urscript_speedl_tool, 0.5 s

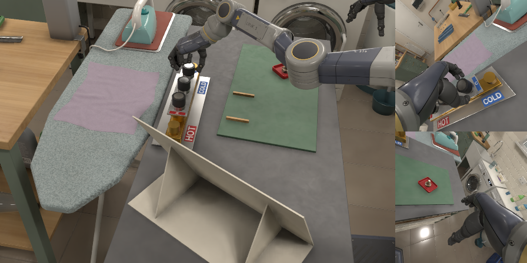R 562 693 1294, 0 100 0, -67 0 74, 96, tips 15 -12 123, 21 106 124, 4 106 125, -13 107 122, -28 104 102. L -4 782 1164, -4 100 0, 98 4 -17, 51, tips 14 -13 124, 24 -79 126, 7 -80 125, -10 -41 61, -22 -40 55. Base. Camera 893, 2 67 74, 100 -3 0

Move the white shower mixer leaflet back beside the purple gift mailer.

speedl(in_tool([0.000, 0.000, 0.000, 0.00, 0.00, 0.00]), a=5) # right
rq_move(0) # right
set_thumb([0.000, 0.000, 0.000]) # right
set_index([0.000, 0.000, 0.000]) # right
set_middle([0.000, 0.000, 0.000]) # right
set_ring([0.000, 0.000, 0.000]) # right
set_little([0.000, 0.000, 0.000]) # right
speedl(in_tool([0.000, -0.004, -0.079, 0.00, 0.00, 0.00]), a=5) # left
rq_move(120) # left
set_thumb([0.000, 0.000, 0.000]) # left
set_index([0.000, 0.000, 0.000]) # left
set_middle([0.000, 0.000, 0.000]) # left
set_ring([0.000, 0.000, 0.009]) # left
set_little([0.001, 0.000, 0.006]) # left
set_base([0.000, 0.000, 0.000])
